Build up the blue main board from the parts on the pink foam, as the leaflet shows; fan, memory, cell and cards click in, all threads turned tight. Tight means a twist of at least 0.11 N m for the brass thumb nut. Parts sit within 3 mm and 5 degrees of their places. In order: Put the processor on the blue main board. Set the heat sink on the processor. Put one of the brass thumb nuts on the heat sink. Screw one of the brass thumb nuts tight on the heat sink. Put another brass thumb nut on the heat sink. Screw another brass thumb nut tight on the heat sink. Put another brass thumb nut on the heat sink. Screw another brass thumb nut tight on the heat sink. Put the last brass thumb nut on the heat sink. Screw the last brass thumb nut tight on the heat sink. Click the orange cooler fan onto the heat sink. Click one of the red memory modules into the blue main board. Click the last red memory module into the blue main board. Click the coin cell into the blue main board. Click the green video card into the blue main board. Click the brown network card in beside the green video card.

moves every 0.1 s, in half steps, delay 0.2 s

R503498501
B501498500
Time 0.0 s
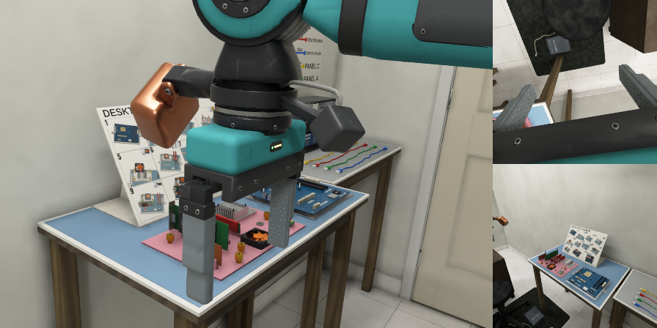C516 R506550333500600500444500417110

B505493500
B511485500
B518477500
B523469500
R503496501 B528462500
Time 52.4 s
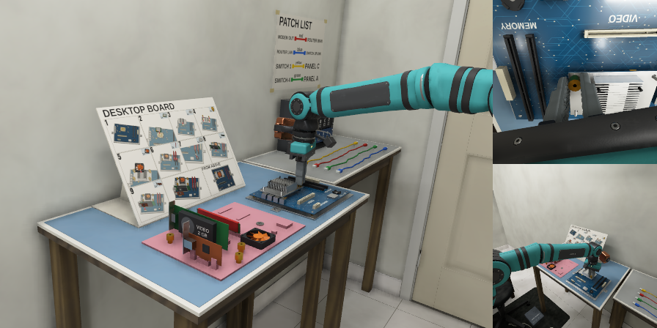C516 R547599544500600500451500413015

R500498497500656500500
R500498496500656500500
R501498496500656500500
R500498496500656498500
R500498498500656498500
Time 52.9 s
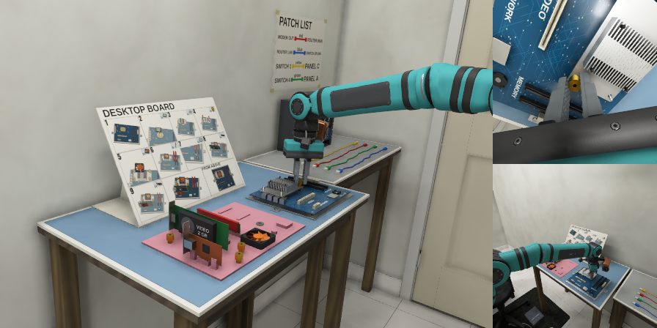C516 R547599544500600500400500506015

R501498497499656498500
R501498497500656500500
R500498497500656500500
R501498498500656500500
R501498498500656500500
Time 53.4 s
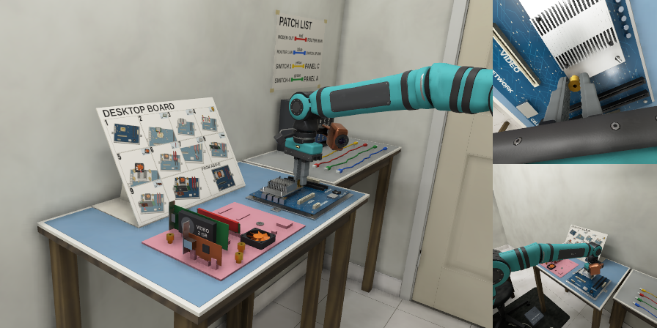C516 R547599544500600500453500588015

R501498496500656500500
R502498496500634500500
R501498496501592502500
hold
R501498497
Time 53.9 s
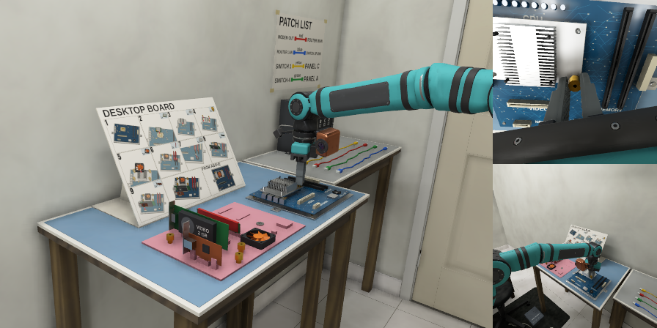C516 R547599544501600500547500588015

hold
hold
hold
R500498497500456500510
R500498497500410500506
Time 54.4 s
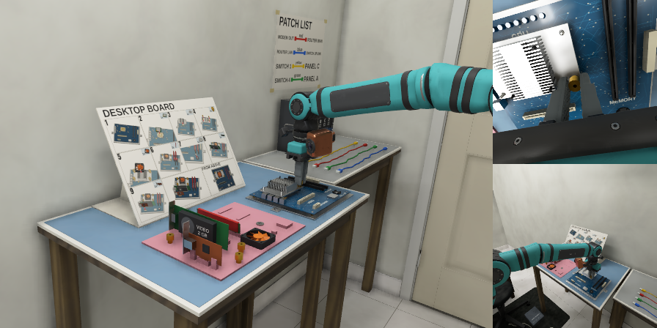C516 R547599544500600500559500581015

R501498497500370500500
R501496497500352500500
R501496498500346500500
R500496498500344500500
R500498498500344500500
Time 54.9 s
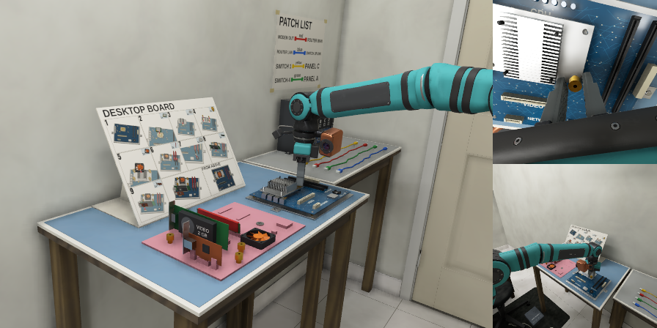C516 R547600544500600500510500600021

R501498498500344500500
R501498498500344500500
R500496497500344500500
R500496497501344502500
R501496497503344501500
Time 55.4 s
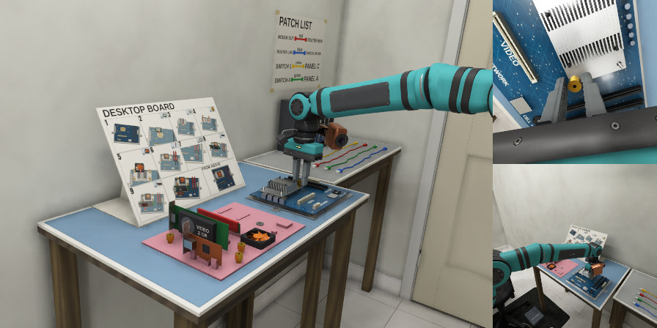C516 R547600544500600499421501561021

R502496498502344502500
R500496498502344502500
R500498498500344500500
R501498498500346500500
R499498497500346500500
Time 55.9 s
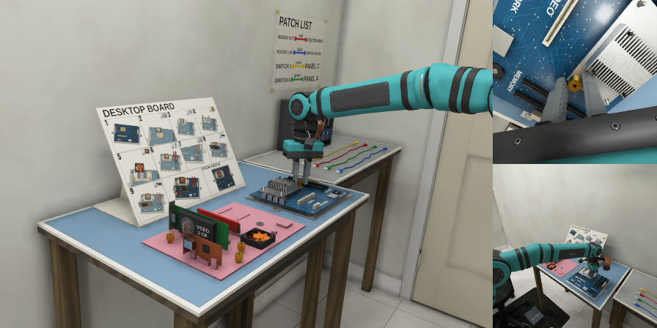C516 R547600544500600500411500455021

R500496497499344501500
R501496497499344503500
R501496497499344503500
R502496498500344502500
R500496498500344500500
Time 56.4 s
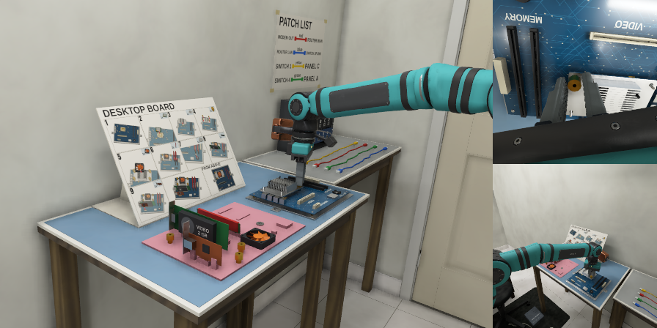C516 R547600544501600500481500402021

R500498498500344500500
R501498498500344500500
R500498497497344500500
R500496497498344501500
R501496497498344501500
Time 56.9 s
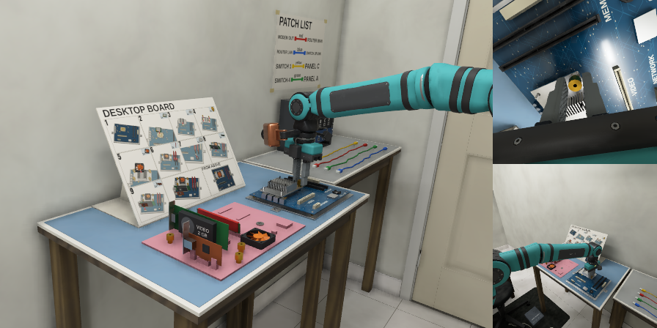C516 R547600544500600500580500440021

R501496497500344500500
R502496498500364500500
R500498498500408498500
hold
hold
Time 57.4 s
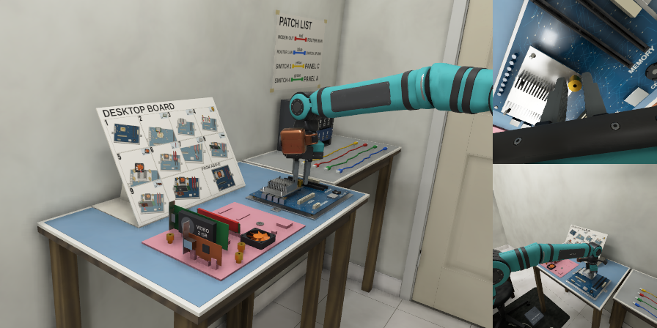C516 R547599544500600500594500533021

R502496496500494500500
R502496496
hold
hold
R501498498500544500479
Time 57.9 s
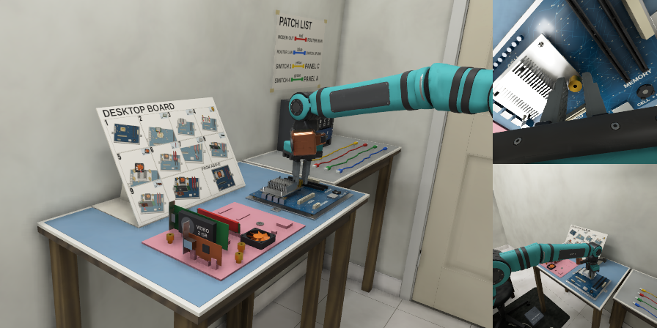C516 R547600544500600500589500546021

R501498498500590500500
R501496498500630500500
R501496498500648500500
R500496498500654500500
R500496498502656500500
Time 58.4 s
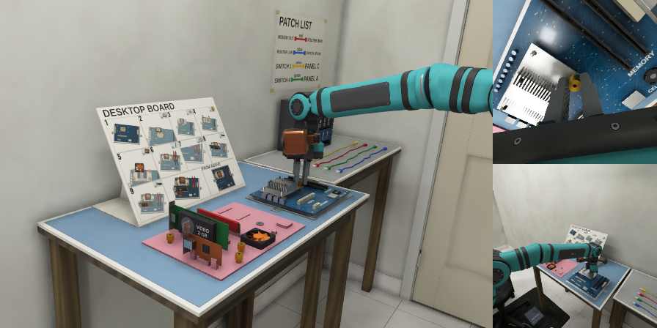C516 R547600544500600500599500515016

R499496498502656499500
R501496497502656499500
R500496497502656499500
R501496498501656498500
R501496498501656498500
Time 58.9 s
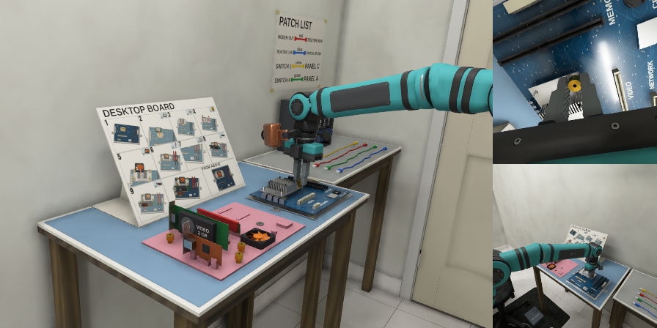C516 R547600544500600500557500418016

R501496498501656498500
R500496498500656498500
R500496498502656500500
R501496497502656499500
R501496497502656499500
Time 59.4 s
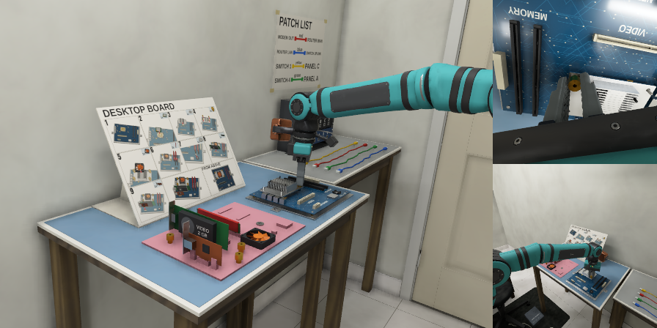C516 R547600544500600499460500408016

R500496497502656499500
R500496497501656498500
R501496498501656498500
R500496498500656498500
R500496498500656500500
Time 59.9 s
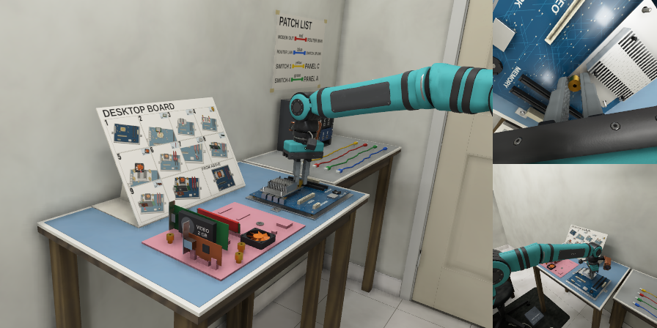C516 R547600544500600500403500476016

R500496498500656500500
R501496497500656500500
R501496497500656500500
R500496497500656500500
R499496497500656500500
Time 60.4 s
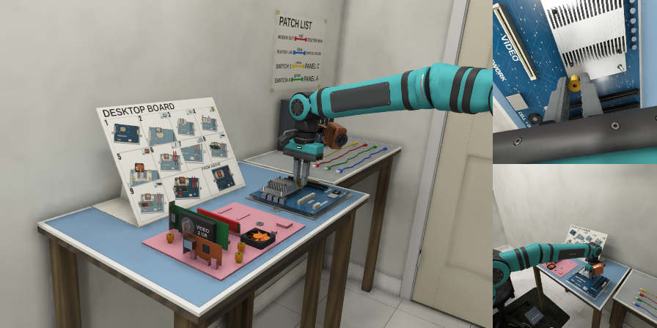C516 R547600544500600500436500577016

R499496497500656500500
R500496498500656500500
R500496498500634500500
R499496498500592500500
hold
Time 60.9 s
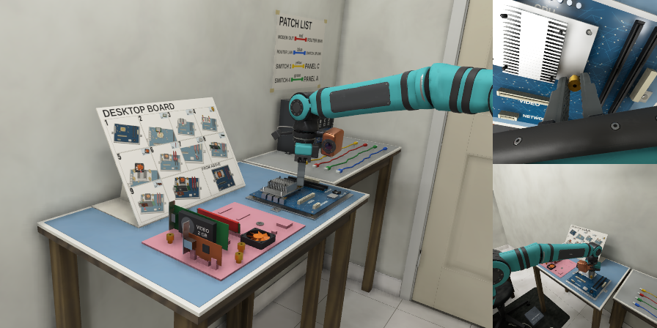C516 R547600544501600500532500595016

hold
hold
hold
hold
R500496497500456503510
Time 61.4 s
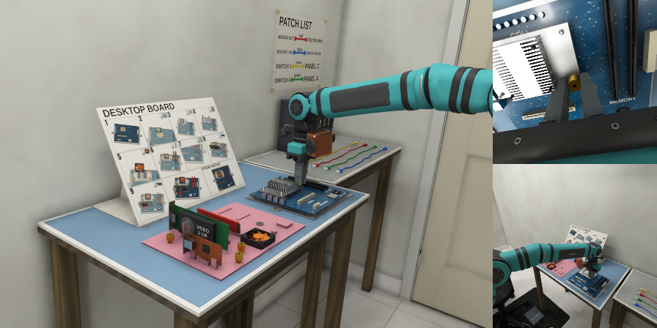C516 R547600544501600500559500581016

R500496497500410503505
R500496497498370501500
R501496497500352500500
R499496498500346500500
R500496498500344500500
